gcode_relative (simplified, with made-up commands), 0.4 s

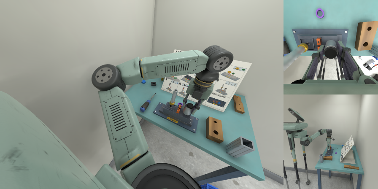R 613 8 115, 0 0 -100, 1 -100 0, 36. Base. Camera 226 45 486, 62 40 -68, 54 -84 0

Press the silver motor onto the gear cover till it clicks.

G91 G1 X-0.1 Y-0.1 Z-5.3 A0.0 B0.0 C0.0 S0.0
